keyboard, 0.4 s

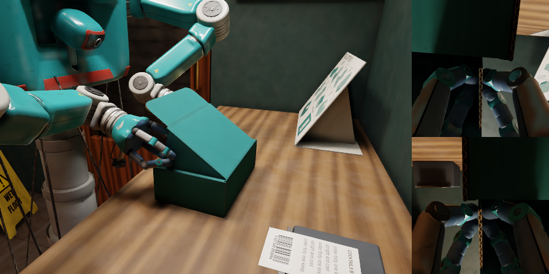R -66 236 512, 85 38 -36, 52 -65 55, 9, tips 0 -11 121, 11 0 122, 0 11 122, -11 0 122. L 16 232 706, 87 37 -34, -3 71 70, 2, tips 0 8 122, 8 0 121, 0 -8 121, -8 0 121. Base. Camera 340, 0 35 94, 100 -1 0

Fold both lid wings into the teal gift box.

R> a31 r10 w8 i1 j2 z17 thumb 0 -3 1 index 4 0 1 middle 0 2 1 ring -3 0 1 L> x2 index 0 1 0
